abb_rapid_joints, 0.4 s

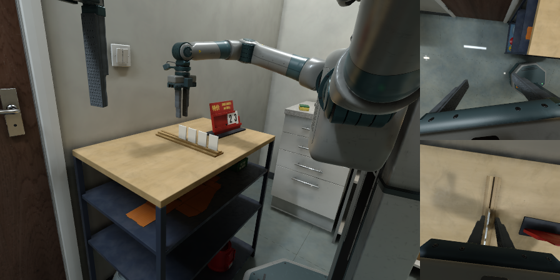R joints 105 25 -103 88 -76 85 -104, 656 -117 128, -1 -1 -100, -26 -96 1, 29. L joints -2 115 14 96 117 -97 12, 446 586 304, 0 0 -100, 0 -100 0, 128. Torso joints 645. Base. Camera 173 766 369, 34 -88 -33, -92 -38 7
T_ROB_R: MoveAbsJ [104.8,25.2,-103.0,87.7,-76.0,84.6,-104.4], vmax, fine, tool0;
T_ROB_R: g_MoveTo 29.0;
T_ROB_L: MoveAbsJ [-2.5,115.3,13.8,96.5,116.6,-97.1,11.8], vmax, fine, tool0;
T_ROB_L: g_MoveTo 128.0;
Set_torso [645.2];
Set_base [0.0,0.0,0.0];

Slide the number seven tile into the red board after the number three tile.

T_ROB_R: MoveAbsJ [103.1,24.7,-103.4,87.4,-77.8,82.9,-104.1], vmax, fine, tool0;
Set_base [-0.1,0.0,0.0];
